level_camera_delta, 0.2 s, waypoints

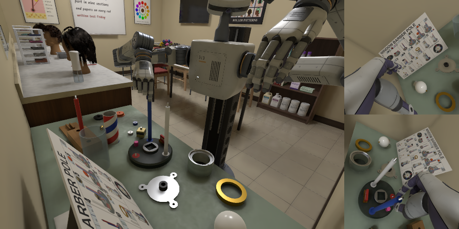R -82 247 652, 0 100 -3, 16 -3 -99, 3, tips 16 34 125, 21 58 126, 7 45 69, -10 41 61, -22 41 55. L 206 87 367, 0 100 0, 80 0 60, 96, tips 15 12 123, 21 -106 124, 4 -106 125, -13 -107 122, -28 -104 102. Base. Camera 470, 2 44 90, 100 -5 0

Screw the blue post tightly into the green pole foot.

R501500500501500500497t508521492i499481492m500500499r500500500l501500499 L500500500501500501500 B500500500
